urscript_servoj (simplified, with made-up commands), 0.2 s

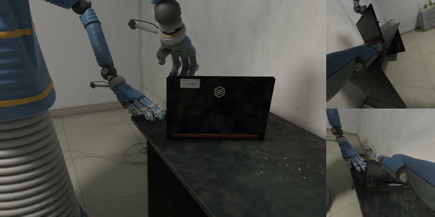R joints 133 18 -6 116 -86 26 31, 586 -287 940, -5 6 -100, 74 67 1, 0, tips 106 152 127, 41 111 158, 9 115 167, -22 107 157. L joints 73 31 45 92 -75 18 -24, 537 49 648, 6 -30 -95, -49 83 -29, 43, tips 93 -165 118, 46 -224 160, 8 -245 162, -30 -231 155. Torso joints 346. Camera 131 -1321 1279, 35 86 -36, 93 -38 0
right: servoj([2.3197, 0.3096, -0.0973, 2.0211, -1.5064, 0.4589, 0.5388])
right: rq_move(255)
right: set_thumb([0.106, 0.152, 0.127])
right: set_index([0.041, 0.111, 0.158])
right: set_middle([0.009, 0.115, 0.167])
right: set_ring([-0.022, 0.107, 0.157])
left: servoj([1.2742, 0.5481, 0.7907, 1.6045, -1.3142, 0.3104, -0.4230])
left: rq_move(183)
left: set_thumb([0.093, -0.165, 0.118])
left: set_index([0.046, -0.224, 0.160])
left: set_middle([0.008, -0.245, 0.162])
left: set_ring([-0.030, -0.231, 0.155])
set_torso([0.346])

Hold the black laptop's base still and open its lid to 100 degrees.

right: servoj([2.3240, 0.3119, -0.1042, 2.0278, -1.4854, 0.4492, 0.5265])
right: set_ring([-0.022, 0.102, 0.155])
left: servoj([1.2998, 0.5139, 0.7699, 1.5797, -1.2140, 0.2188, -0.4055])
left: set_thumb([0.093, -0.166, 0.119])
left: set_index([0.047, -0.229, 0.154])
left: set_ring([-0.036, -0.209, 0.175])
